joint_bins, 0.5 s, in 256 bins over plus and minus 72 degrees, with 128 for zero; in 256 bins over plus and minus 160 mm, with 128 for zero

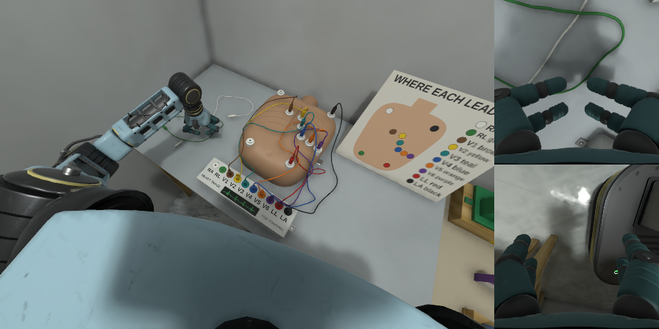R joints -43 7 0 58 -163 18 75, -52 -290 429, -5 0 -100, -5 100 0, 112, tips 19 -66 131, 19 66 131, -19 66 131, -19 -66 131. L joints 20 50 -24 105 48 -95 137, 465 329 821, 13 5 -99, 34 -94 0, 20, tips 19 18 109, 19 -18 109, -19 -18 109, -19 18 109. Torso joints 678. Base. Head 20 62. Camera 111 22 1359, 44 16 -88, 33 -94 0

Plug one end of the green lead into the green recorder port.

128 128 128 128 128 128 128 255 128 128 128 128 128 128 128 128 128 128 128 128 128 129 128 128 129 129 124 47 128 128 128 128 128 128 128 128 128 128 128 128 128 128 128 128 128 128
